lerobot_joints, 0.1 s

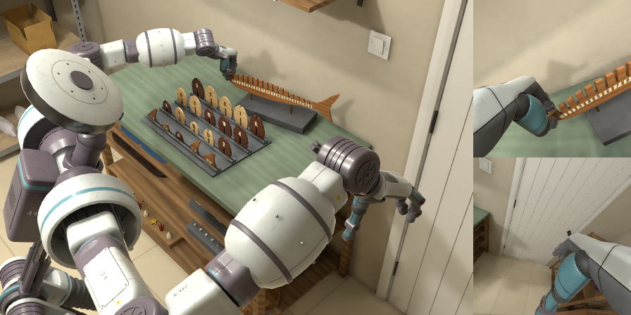R joints 33 109 20 99 104 -74 15, 617 -559 516, 0 0 -100, 100 0 0, 119, tips 21 -14 152, 30 130 154, 6 130 155. L joints 98 73 -72 84 52 -61 54, 802 674 125, 6 4 -100, -82 -57 -7, 2, tips 21 -49 152, 29 -71 156, 5 -72 156. Torso joints 422. Base. Camera 57 -1144 1360, 29 70 -65, 91 -41 -3
{"right_j1.pos": 33.1, "right_j2.pos": 109.2, "right_j3.pos": 19.9, "right_j4.pos": 98.5, "right_j5.pos": 104.5, "right_j6.pos": -74.2, "right_j7.pos": 15.1, "right_grip.pos": 100, "right_thumb_x.pos": 21.3, "right_thumb_y.pos": -13.6, "right_thumb_z.pos": 151.9, "right_index_x.pos": 30.0, "right_index_y.pos": 129.6, "right_index_z.pos": 153.6, "right_middle_x.pos": 5.7, "right_middle_y.pos": 130.2, "right_middle_z.pos": 154.5, "left_j1.pos": 98.5, "left_j2.pos": 73.3, "left_j3.pos": -71.7, "left_j4.pos": 84.3, "left_j5.pos": 52.5, "left_j6.pos": -60.8, "left_j7.pos": 53.7, "left_grip.pos": 2, "left_thumb_x.pos": 20.7, "left_thumb_y.pos": -48.7, "left_thumb_z.pos": 151.6, "left_index_x.pos": 28.7, "left_index_y.pos": -70.7, "left_index_z.pos": 155.7, "left_middle_x.pos": 5.0, "left_middle_y.pos": -71.9, "left_middle_z.pos": 155.6, "t1.pos": 421.6, "forward.pos": 0.0, "left.pos": 0.0, "turn_left.pos": 0.0}

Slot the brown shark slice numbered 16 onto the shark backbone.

{"right_j1.pos": 33.5, "right_j2.pos": 109.1, "right_j3.pos": 19.9, "right_j4.pos": 98.5, "right_j5.pos": 104.5, "right_j6.pos": -74.4, "right_j7.pos": 15.0, "right_grip.pos": 100, "right_thumb_x.pos": 21.2, "right_thumb_y.pos": -13.5, "right_thumb_z.pos": 151.9, "right_index_x.pos": 30.0, "right_index_y.pos": 129.5, "right_index_z.pos": 153.6, "right_middle_x.pos": 5.7, "right_middle_y.pos": 130.2, "right_middle_z.pos": 154.5, "left_j1.pos": 100.6, "left_j2.pos": 74.8, "left_j3.pos": -74.7, "left_j4.pos": 89.5, "left_j5.pos": 50.5, "left_j6.pos": -65.3, "left_j7.pos": 61.6, "left_grip.pos": 0, "left_thumb_x.pos": 24.2, "left_thumb_y.pos": -64.8, "left_thumb_z.pos": 146.0, "left_index_x.pos": 28.8, "left_index_y.pos": -48.9, "left_index_z.pos": 146.9, "left_middle_x.pos": 6.2, "left_middle_y.pos": -58.8, "left_middle_z.pos": 149.5, "t1.pos": 420.1, "forward.pos": 0.0, "left.pos": 0.2, "turn_left.pos": 0.0}
